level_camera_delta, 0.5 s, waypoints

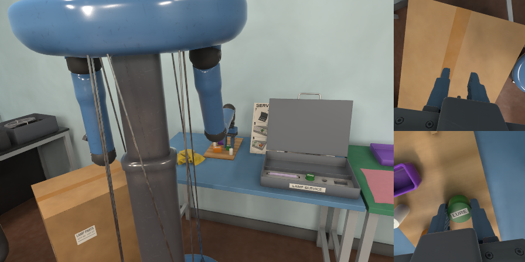R 157 615 1352, 0 100 0, 87 0 -49, 35. L -549 549 1257, -11 95 29, 69 28 -66, 31. Base. Camera 647, -2 35 94, 100 6 0

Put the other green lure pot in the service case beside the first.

R504464494500500500497 L499500500 B500500500
